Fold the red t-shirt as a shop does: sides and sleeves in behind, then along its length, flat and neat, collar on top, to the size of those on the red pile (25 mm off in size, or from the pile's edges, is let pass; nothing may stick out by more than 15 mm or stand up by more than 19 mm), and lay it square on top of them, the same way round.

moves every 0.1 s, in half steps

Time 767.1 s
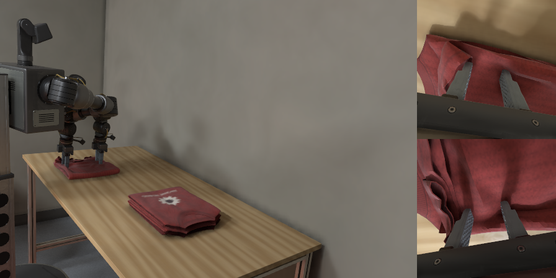C513 R319666731492599509561512421045e380575714 L357666761493599509561512422044e317558769

R497502505502500501505 L495502504500500500505
R496500507 L494502506
R497502505500500500505 L496504507500500500505
R494502506 L496502507
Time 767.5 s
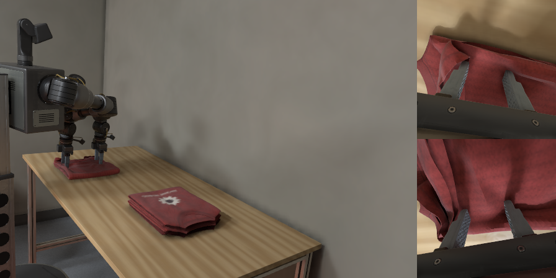C513 R318666732493599510561512421054e379575714 L356666762493599509561511421054e316557770

R495502504500500500505 L494502506502500501505
R496500507 L494502506
R497502505502500501505 L494504506502500501505
R494502506 L496502507
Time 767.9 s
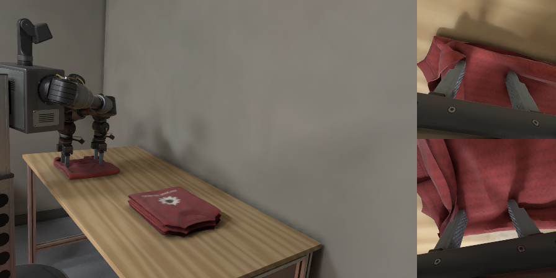C513 R318666733493599509561512421064e378575715 L356666763493599510561512421063e316557771

R495502504 L496502507
hold
R498502504
hold
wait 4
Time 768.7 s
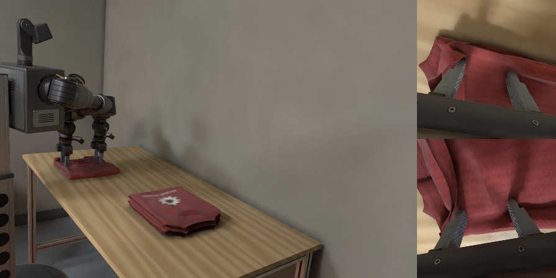C513 R317666734493599510561512421064e377575715 L355666763494599510561512421064e315557771

R499502502501500503504 L496502503499498502505
R496502503 L495504504
R495502504502500501509 L494504506502500501509
R494502506 L497502505
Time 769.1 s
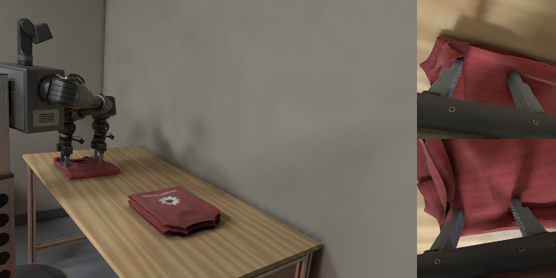C513 R317666734492599510560512421073e377575715 L355666764493599509561511422073e315557771

R497502505500500500505 L497502505502500501505
R497500505 L494502506
R497502505502500501505 L494504506500500500505
R494502506 L496502507
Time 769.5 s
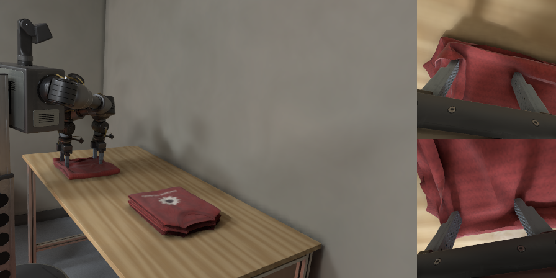C513 R316666735493599509560512421083e376575715 L354666764493599509561511422082e314557772

R495502504502500501504 L494502506501500503504
R496502507 L494502506
R497502505499500502505 L497502505502500501505
R494502506 L496502507
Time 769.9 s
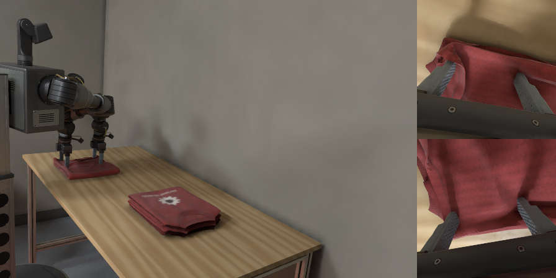C513 R315665736493599509560512421092e375575715 L354665765493599509561511421091e313557773

R497502505502500501505 L494504506502500501505
R497500505 L494502506
R497502505502500501504 L496502507502498501504
R494502506 L496502507
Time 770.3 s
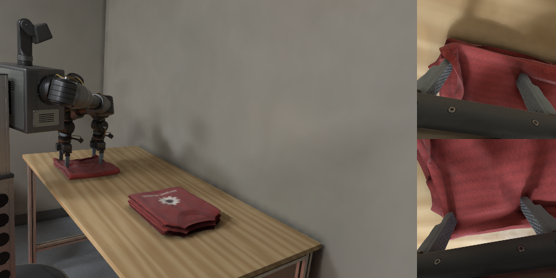C513 R315665737493599510560512421100e374574716 L353665766494599509561511421100e313556773

R495502504502500501505 L496502507501500503505
R494502506 L496502507
R497502505501498503505 L496502507502500501504
R497502505 L494502506
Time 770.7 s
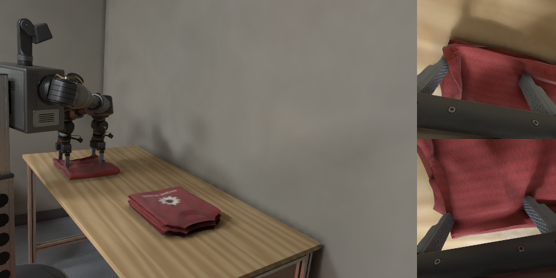C513 R314665738493599510561512422110e373574716 L352665767493599509561511421109e312556774

R497502505 L494502506
hold
R498502504
hold
hold
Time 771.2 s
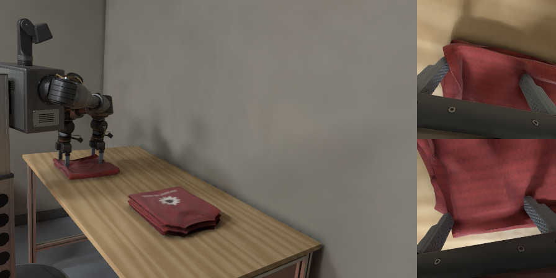C513 R314665738492599509561512422110e373574716 L352665768493599509561511421109e312556774

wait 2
R498496504 L498496504
R498486504 L497488505
R496476503 L497476505
R496466503 L498466504
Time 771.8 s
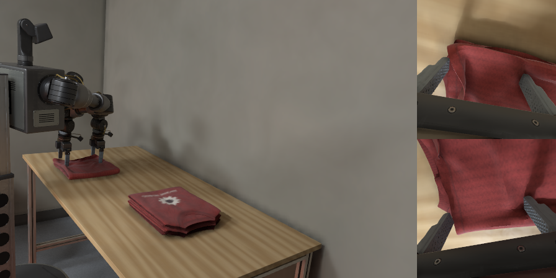C513 R313662739492599510561513422110e373573716 L351662768493599510561512422109e311554775

R497454501501500498500 L499456502
R501450498 L501450498
R504456493498500499500 L503456490497500501500
R508466486496500498500e502464505 L506466485496500498500
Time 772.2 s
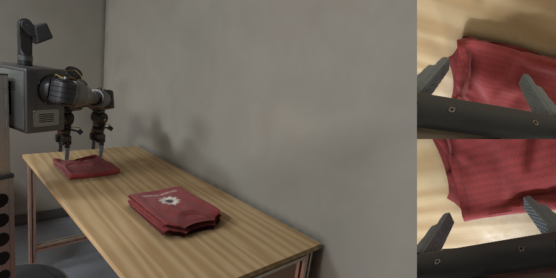C513 R313653738493599510561512422110e374566717 L351653768493599509561512421109e310547776

R508476486497500496500e499458506 L508476486496498498500
R505484487496500498500e497466505 L506484489
R502494492 L502494492
R502498496498500499500
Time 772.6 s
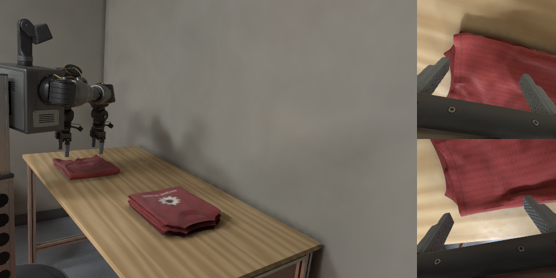C513 R315649736494600508561510421110e374560718 L352649765494600508562510422109e310545776

hold
hold
hold
L500498500
R500490500e500492500 L500488500e500486500
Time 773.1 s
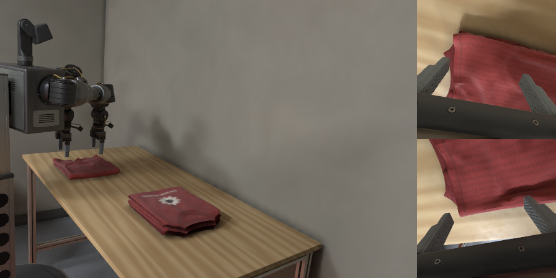C513 R315649736495600507561509421110e374560718 L353649765494600508562510422109e310545776

R500474500e500476500 L500474500e500470500
R500458500e500460500 L500458500e497458501
R498454499e500458500 L500454500e496458503
R498456499e500460500 L500456500e499458502
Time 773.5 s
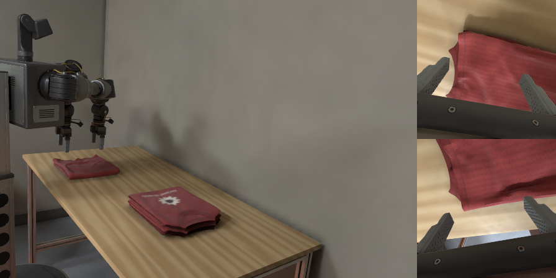C513 R315641736495600507561509421110e374553718 L353641765494600508562510422109e309537776

R500458500e500458500 L500458500e500456500
R502464501e500462500 L501466498e500462500
R500478500e500474500 L501480498e502476501
Le503490499
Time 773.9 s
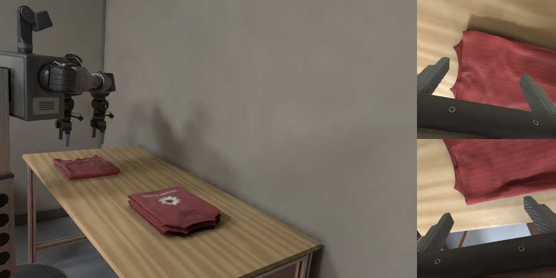C513 R315634736495600507561509421110e374545718 L353634765494600508562510422109e310529775

hold
L499500502
hold
hold
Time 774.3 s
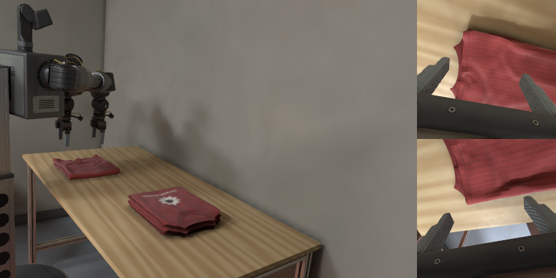C513 R315634736495600507561509421110e374545718 L353634765494600508562510422109e310529775

B500500499
B500500495
B500500488
B500500482
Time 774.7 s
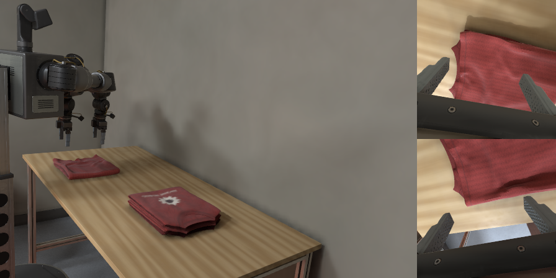C513 R316634735495600507560509420110e375545717 L354634765494600508560510421109e312529775

R503500499 B500500476
B500500471
L501498498500502500500 B500500465
R501500498 B500500460
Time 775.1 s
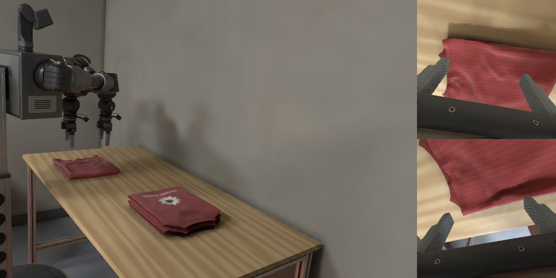C513 R325634733496600508551509415110e381545710 L366634758495600508551510415109e323529773

L501500498 B500500455
B500500450
B500500446
B500500442
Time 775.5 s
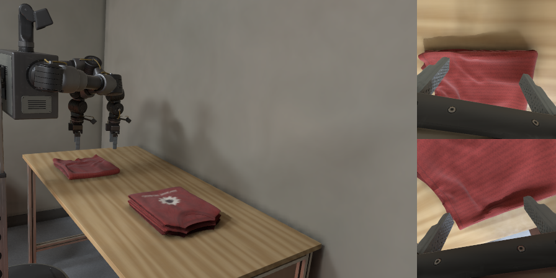C513 R338634727497600509537509408110e389545696 L382634745496600509537510408109e341529767

L501498498 B500500437
B500500433
R501498498 B500500431
L501500498 B500500428
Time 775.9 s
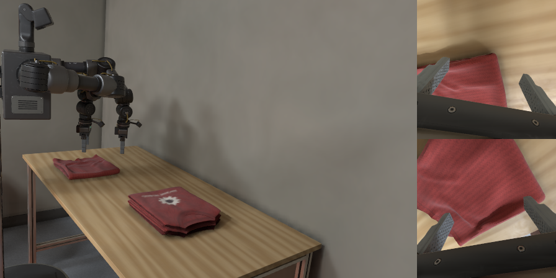C513 R353634716499600509518509402110e396545676 L400634725498600510517510402109e364529756

R500500500500502500500 B500500423
B500500422
R499500497 B500500421
B500500418
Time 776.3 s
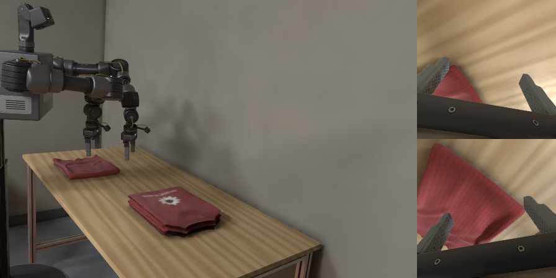C513 R367634700501600509493509401110e400545651 L416634697500600510493510401109e387529736

B500500417
B500500415
B500500416
B500500415
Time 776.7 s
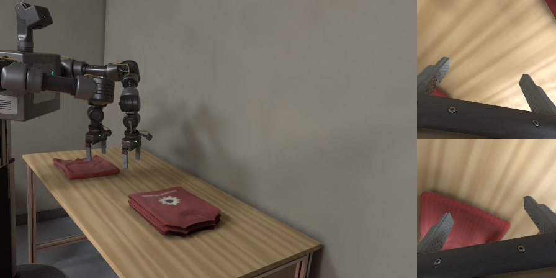C513 R378634679503600509467509406110e397545624 L424634664503600509468510406109e406529709

B500500415
B500500416
B500500417
B500500418
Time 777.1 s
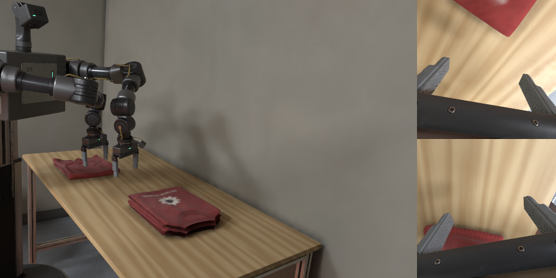C513 R383634657505600508444509417110e387545598 L423634631505600508445510417109e418529678

B500500420
B500500422
B500500425
B500500430
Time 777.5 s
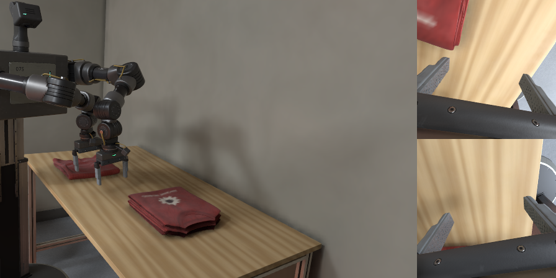C513 R382634636507600506427509433110e373545578 L415634601507600507427510432109e421529648

B500500432
B500500436
B500500439
B500500444
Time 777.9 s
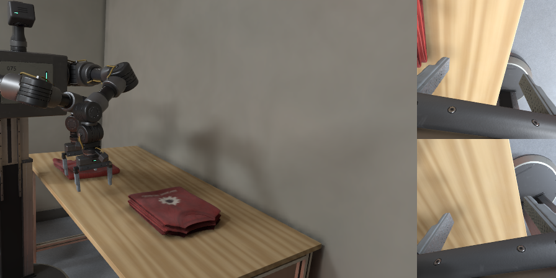C513 R378634619508600505415509448110e357545564 L404634578508600505416510447109e419529623

B500500448
B500500454
R501500503 L501500503 B500500458
B500500463
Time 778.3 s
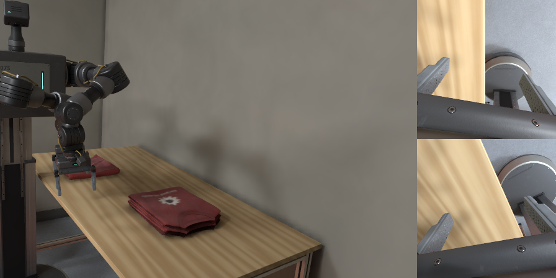C513 R373634608509600504409509460110e344545555 L393634564509600504409510460109e414529605

B500500469
B500500475
B500500480
B500500485
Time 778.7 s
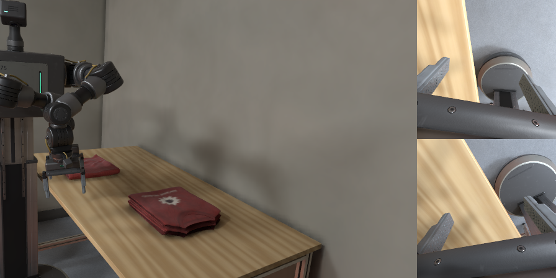C513 R370634602509600503406509467110e336545552 L386634557509600504406510467109e410529595

R502498501500498500500 L501500503 B500500491
hold
hold
hold
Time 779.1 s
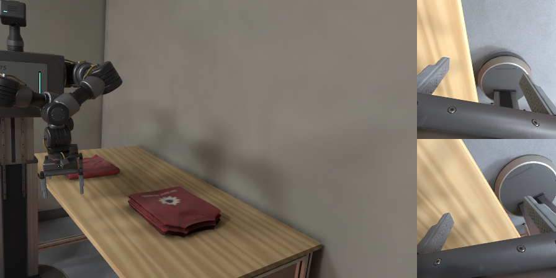C513 R370634602509600503406509467110e334545551 L386634556509600503406510468109e409529594

B503500500
B511500500
B521500500
B531500500
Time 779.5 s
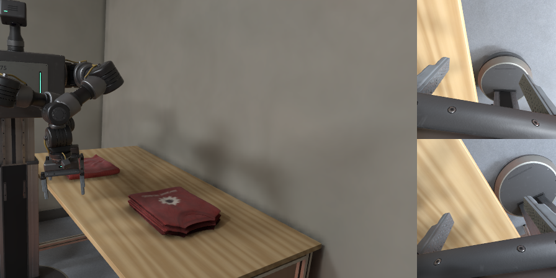C513 R373634597509600503406509467110e337545547 L389634552509600503406510468109e412529590

B540500500
B549500500
B556500500
B561500500
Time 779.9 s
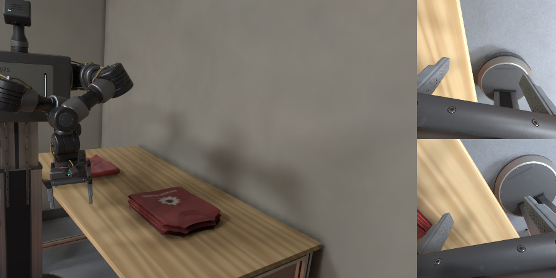C513 R386634579509600503406509467110e349545531 L402634533509600503406510468109e424529573

B564500501
B565500501
B566500500
B563500500
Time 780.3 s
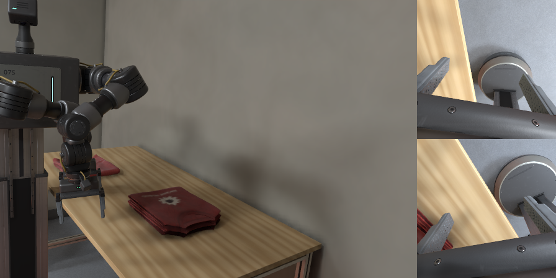C513 R403634555509600503406509467110e366545508 L419635510509600503406510467109e440529550

B560500500
B555500500
B547500500
B540500500
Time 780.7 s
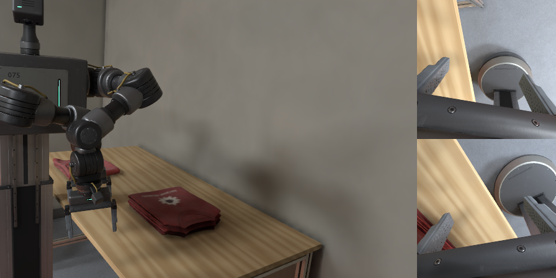C513 R416634538509600503406509467110e380545488 L432635493509600504406510467109e455529530

B530500500
B520500500
B510500500
B502500504
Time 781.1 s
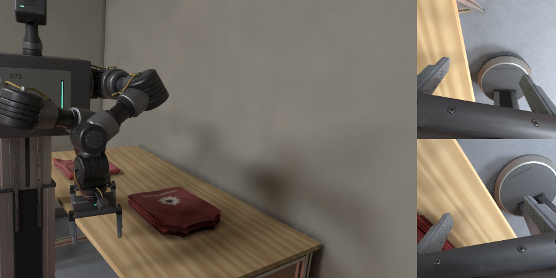C513 R422634530508600503406509467110e386545480 L437635485509600504406510467109e460529523

B499500513
B499500525
L504500502 B500500536
R504502500 B500500547
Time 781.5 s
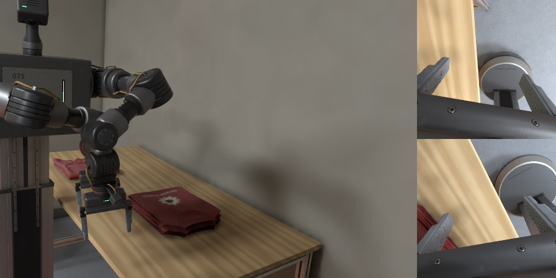C513 R425634537509600504409509459110e392545483 L444634494509600504409510459109e464529531

B500500556
R500500504 B500500562
L498498504 B500500569
B500500574
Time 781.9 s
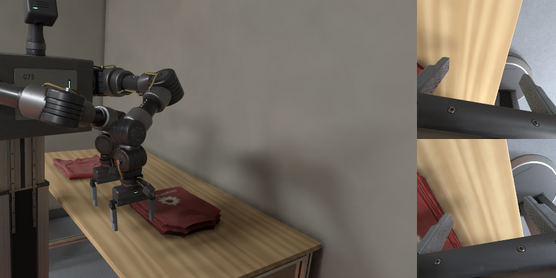C513 R431634554508600505419509442110e409545494 L459634515508600506419510442109e471529554

L501500503 B500500577
R502500501 B500500576
B500500577
B500500574
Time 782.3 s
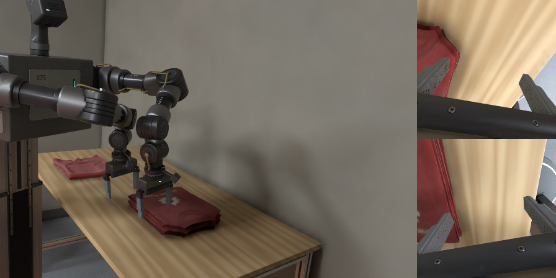C513 R435634575506600507435509425110e427545511 L471634544506600508435510425109e473529584

B500500569
B500500563
B500500555
L499500497 B500500546
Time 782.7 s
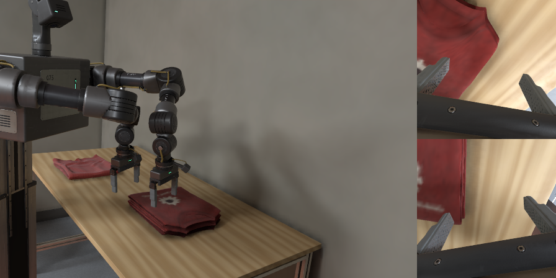C513 R434634592505600508450509414110e438545528 L475634568505600508450510414109e469529609

B500500535
R499498497 B500500525
L500498496 B500500513
R500500496
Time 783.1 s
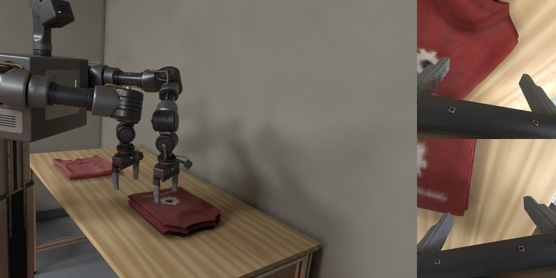C513 R433634597504600508455509411110e442545536 L476634576504600509455510411109e466529618

L500500496
hold
hold
hold
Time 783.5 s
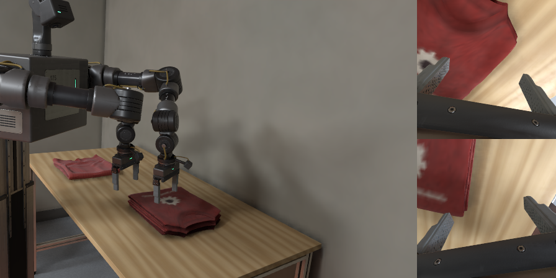C513 R433634597504600508455509411110e442545536 L476634575504600509455510411109e466529618

B500500501
B500500505
B500500513
B500500523
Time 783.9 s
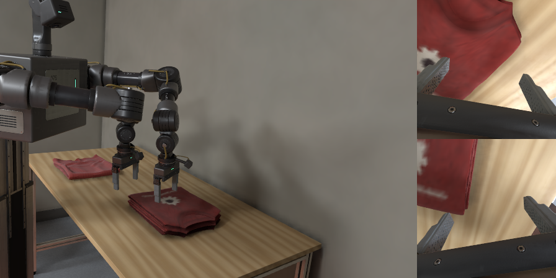C513 R432634599504600508457509410110e443545537 L476634578504600509457510410109e466529620

B500500533
L500500504 B500500542
B500500551
R499500502 B500500558
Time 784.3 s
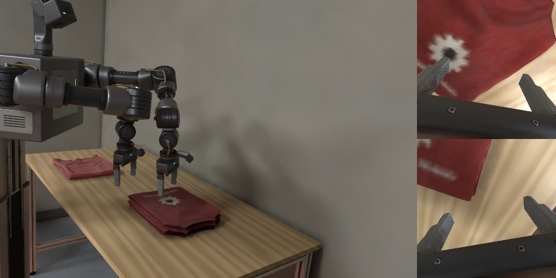C513 R429634611503600509470509405110e447545550 L474634596503600509470510405109e460529635

B500500564
L499498502 B500500568
B500500573
R499500502 B500500577
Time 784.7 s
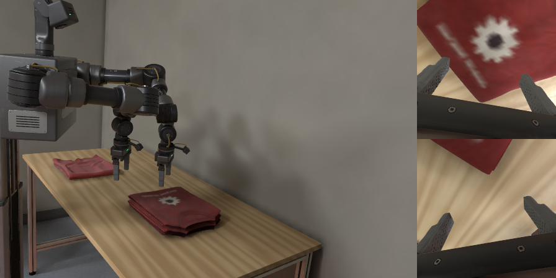C513 R420634628501600509491509401110e451545571 L468634624501600510491510401109e445529657

L497500501 B500500580
B500500579
B500500579
R498498499 B500500579
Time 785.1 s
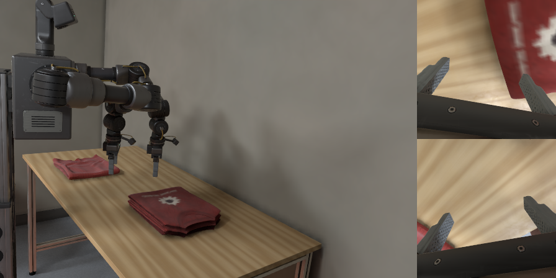C513 R407634643499600509512509401110e449545597 L455634649499600510512510401109e423529679

B500500577
B500500573
B500500566
R501500498 B500500562
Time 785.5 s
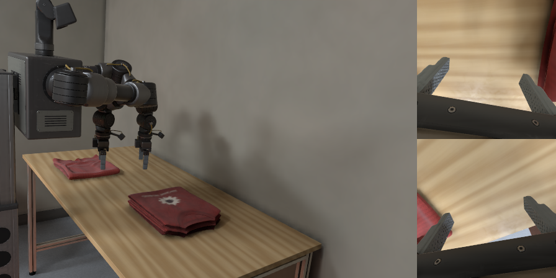C513 R389634656497600508536509407110e442545620 L434634674496600509536510407109e399529694

B500500555
B500500546
L503500499 B500500538
L504500497 B500500530
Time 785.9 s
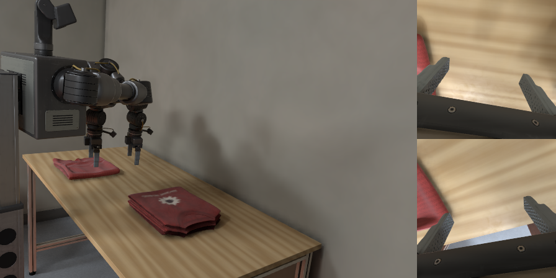C513 R378634661496600508549509413110e435545634 L420634685495600508548510413109e381529701

B500500521
R504500497 B500500510
hold
hold
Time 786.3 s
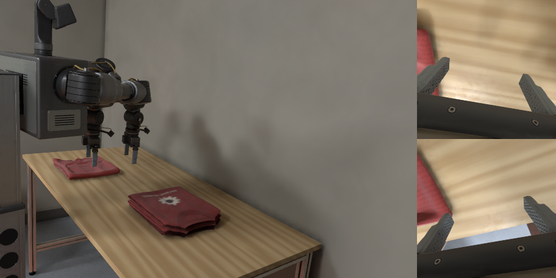C513 R376634662495600508551509415110e433545637 L417634686495600508551510414109e376529702

L503500499
hold
hold
hold
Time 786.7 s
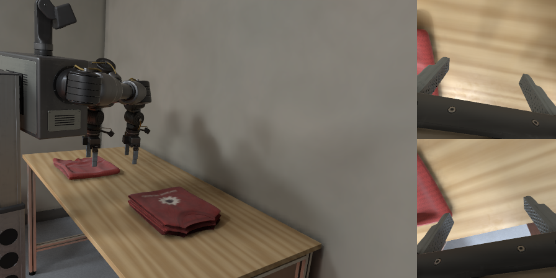C513 R377634662495600508551509414110e433545637 L418634686495600508551510414109e377529702

hold
R496500503502500501460 L495500504502500501460
R492502507505498503460 L490500510505498503460
R484504514508496506460 L482502517509496505460
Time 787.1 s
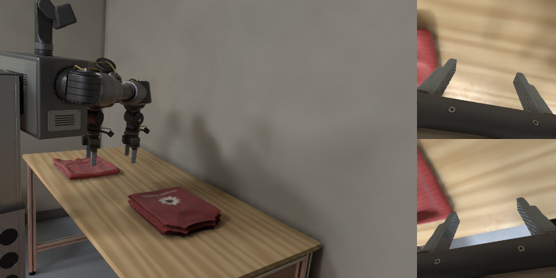C513 R375634663494599510552512415083e433545637 L416635688493599511551513415082e377529702

R479506518511496508460 L476504523511496508460
R474510523517496511468 L471506530515496510469
R471512528520494513500 L465510536517494511500
R471514530520494513500 L462514537518494512500
